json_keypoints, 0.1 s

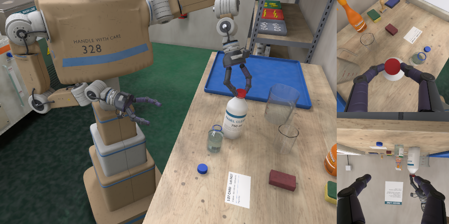R 378 64 145, 71 67 -21, -69 73 0, 100, tips 0 -59 146, 0 58 146. L 485 377 211, 57 -3 -82, -6 -100 0, 30, tips 0 23 145, 0 -24 146. Camera 1027 -214 690, -70 37 -61, 46 89 1
{"right": {"points": [292.5, -16.8, 169.7, 419.2, 20.1, 145.0, 336.3, 107.6, 144.6], "thumb": [0.0, -58.9, 145.9], "index": [0.0, 58.1, 146.4]}, "left": {"points": [416.2, 381.5, 309.6, 483.3, 352.5, 211.2, 486.1, 402.1, 211.1], "thumb": [0.0, 22.7, 145.3], "index": [0.0, -23.5, 146.2]}}

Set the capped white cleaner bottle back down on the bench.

{"right": {"points": [292.4, -17.0, 169.6, 416.0, 23.2, 144.9, 339.3, 104.2, 144.6], "thumb": [0.0, -54.8, 145.9], "index": [0.0, 53.1, 146.4]}, "left": {"points": [415.8, 381.4, 310.6, 483.0, 352.8, 212.3, 485.8, 401.6, 212.2], "thumb": [0.0, 24.7, 145.3], "index": [0.0, -25.6, 146.2]}}
